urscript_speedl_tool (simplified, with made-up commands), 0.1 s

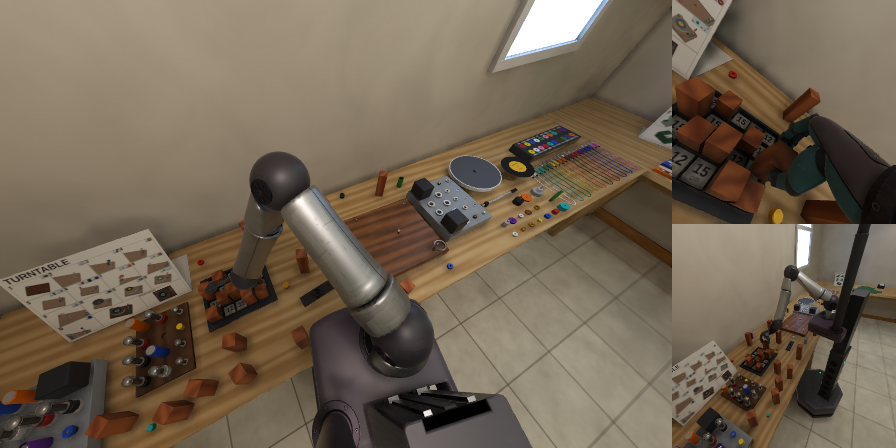R -315 785 336, -1 100 2, -47 -2 88, 35, tips 16 19 125, 24 69 125, 7 69 125, -10 43 56, -22 42 51. Base. Camera 925, 0 82 58, 100 0 0

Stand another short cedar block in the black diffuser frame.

speedl(in_tool([-0.002, -0.005, 0.036, 0.00, 0.00, 0.00]), a=5)
rq_move(201)
set_thumb([0.000, 0.000, 0.000])
set_index([0.000, 0.000, 0.000])
set_middle([0.000, 0.000, 0.000])
set_ring([0.000, 0.000, 0.000])
set_little([0.000, 0.000, 0.000])
set_base([0.000, 0.000, 0.00])
